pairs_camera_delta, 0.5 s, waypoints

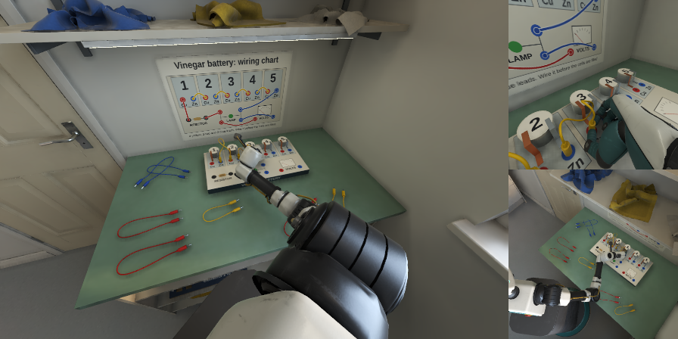R -29 -69 896, -41 26 87, 70 -53 49, 2, tips 18 34 106, 19 57 108, 7 45 63, -10 43 56, -22 42 51. Base. Head -50 45. Camera 1484, 1 -70 -72

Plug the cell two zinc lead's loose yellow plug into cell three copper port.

position x=+1 y=+4 z=+2 rotation rx=-0.6 ry=+0.2 rz=+0.0 grip=-2 thumb thumb_x=+0 thumb_y=+6 thumb_z=-3 index index_x=+1 index_y=-7 index_z=-3 middle middle_x=+0 middle_y=+0 middle_z=+0 ring ring_x=+0 ring_y=-1 ring_z=+0 little little_x=+1 little_y=+0 little_z=+0 | base forward=+0 left=+0 turn_left=+0.0
